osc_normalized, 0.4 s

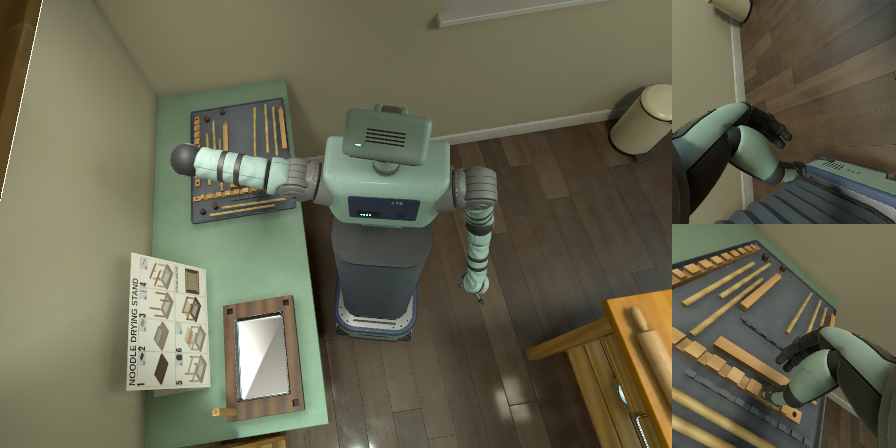R -194 -517 913, 13 -12 -98, -98 -16 -11, 31, tips 13 18 105, 18 61 106, 3 61 106. L 38 354 555, 5 -40 -92, 79 -55 28, 30, tips 13 -18 104, 17 -61 105, 3 -60 105. Base. Camera 590 -9 2300, -40 -10 -91, -10 99 -6

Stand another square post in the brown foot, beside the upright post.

[-0.309, 0.108, -0.307, 0.167, 0.178, 0.180, 0.23, 0.000, 0.000, 0.000, 0.000, 0.000, 0.000, 0.000, 0.000, 0.000, -0.002, -0.001, 0.001, 0.000, 0.000, 0.000, 0.26, 0.000, 0.000, 0.000, 0.000, 0.000, 0.000, 0.000, 0.000, 0.000, 0.000, 0.000, 0.000]
